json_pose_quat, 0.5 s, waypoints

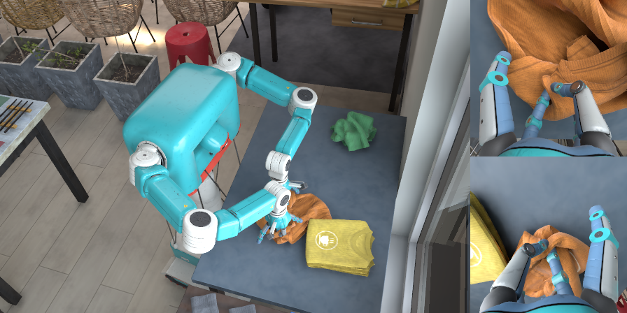R 442 -149 52, 0 1 -100, -81 59 0, 0, tips 0 -9 126, 79 0 120, 0 4 127, -84 0 118. L 386 -23 39, -1 -1 -100, 85 -53 0, 0, tips 0 13 121, 75 0 122, 0 0 123, -75 0 122. Base. Camera 839 -873 1369, -40 54 -74, 87 48 -12
{"right": {"position": [0.442, -0.149, 0.052], "rotation": [0.002, -0.455, 0.890, 0.002], "gripper": 0.000, "thumb": [0.000, -0.009, 0.126], "index": [0.079, 0.000, 0.120], "middle": [0.000, 0.004, 0.127], "ring": [-0.084, 0.000, 0.118]}, "left": {"position": [0.386, -0.023, 0.039], "rotation": [0.005, 0.874, 0.486, -0.006], "gripper": 0.000, "thumb": [0.000, 0.013, 0.121], "index": [0.075, 0.000, 0.122], "middle": [0.000, 0.000, 0.123], "ring": [-0.075, 0.000, 0.122]}, "base": [0.000, 0.000, 0.000]}

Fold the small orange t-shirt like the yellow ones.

{"right": {"position": [0.440, -0.148, 0.055], "thumb": [0.000, 0.029, 0.094], "index": [0.075, 0.000, 0.122], "middle": [0.000, -0.046, 0.074], "ring": [-0.085, 0.000, 0.117]}, "left": {"position": [0.385, -0.021, 0.044], "thumb": [0.000, -0.015, 0.100], "middle": [0.000, 0.038, 0.079]}}
